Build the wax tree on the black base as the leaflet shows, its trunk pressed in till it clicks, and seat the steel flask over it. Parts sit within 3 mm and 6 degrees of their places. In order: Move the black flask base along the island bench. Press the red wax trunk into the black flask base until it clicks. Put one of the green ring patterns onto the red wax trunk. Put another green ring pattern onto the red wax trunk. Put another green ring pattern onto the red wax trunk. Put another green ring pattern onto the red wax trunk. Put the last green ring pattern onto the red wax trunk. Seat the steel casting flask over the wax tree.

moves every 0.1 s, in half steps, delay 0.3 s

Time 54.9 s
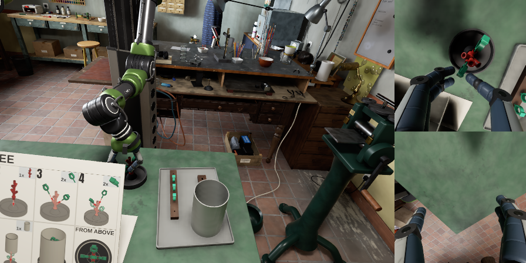C534 R313608390500600500446499416126t500425646i512574647m488574647e324523455 L448637387486599500598514516020t500519645i512482647m488482646e448576471

L503468462491488500500
L520474450485480499500
L552484445479472497500
L580492450476470495500
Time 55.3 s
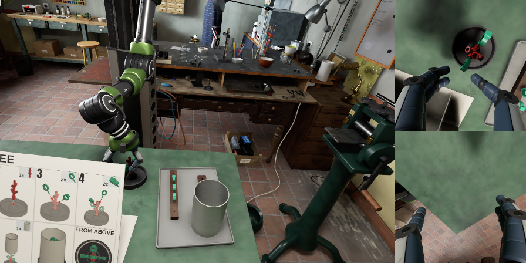C534 R313608390500600500446499416126t500425646i512574647m488574647e324523455 L447633384486599499598514516039t500529645i512473647m488472646e448574468

L603498464476470495500
L614500476476472495500
L620498488479476497500
L621498495479478497500
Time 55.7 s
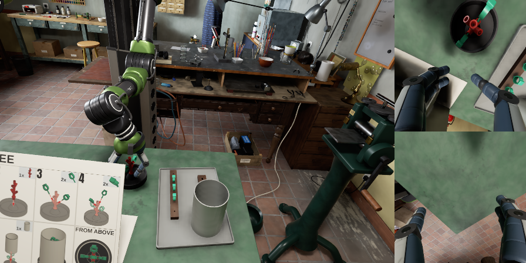C534 R313608390500600500446500416126t500425646i512574647m488574647e324523455 L454631376488599488595515528039t500529645i512472647m488472646e450572464

L620502497481480497500
L615512497481480497500
L597526492482484500500
L572538491484486501500
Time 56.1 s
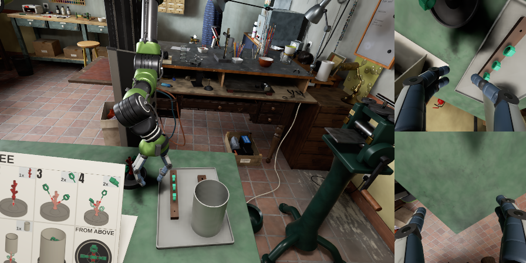C534 R314608390500600500446499416126t500425646i512574647m488574647e324523455 L476631372493596473590518541039t500529645i512472647m488472646e456573466

L545540491487490503500
L523534494490492502500
L508520497
L502508501
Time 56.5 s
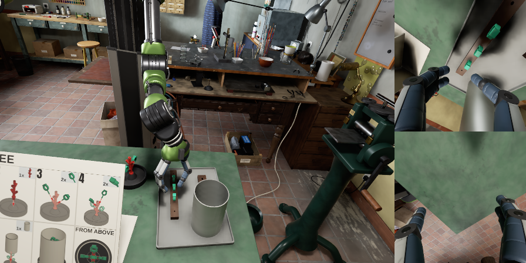C534 R314608390500600500446499416126t500425646i512574647m488574647e324523455 L492636370496593464586522547039t500529645i512472647m488472646e462573467

hold
hold
hold
L501514503t500496500i500506500m500505500
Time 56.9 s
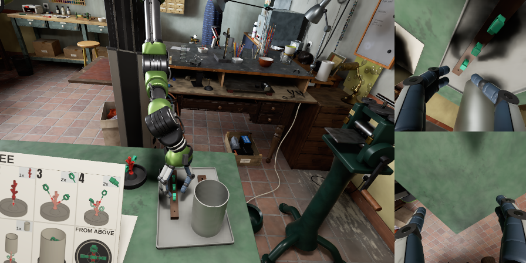C534 R314608390500600500446499416126t500425646i512574647m488574647e324523455 L494640369496592460584524548039t500529645i512472647m488472646e463573467

L499526502500502500500
L500530500t500496500m500505500
L499522502t500496500i500506500m500505500
L501512503t500496500i500506500m500505500
Lt500496500i500506500m500505500
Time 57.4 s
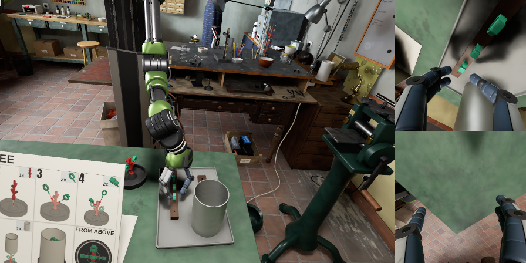C534 R314608390500600500446499416126t500425646i512574647m488574647e324523455 L494642369496592461584524548033t500526645i512476647m488475646e464573466

Lt500496500i500506499m500505500
Lt500496500i500506499m500505500
Lt500496500i500505500m500505500
Lt500496500i500504500m500505500
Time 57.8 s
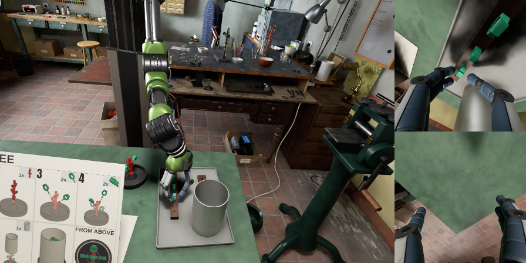C534 R314608390500600500446499416126t500425646i512574647m488574647e324523455 L494645369496592461585524547023t500522645i512482647m488481646e464572466

Lt500496500i500504500m500505500
Lt500496500i500505500m500505500
Lt500496500i500501500m500505500
Lt500496500i500499500m500505500
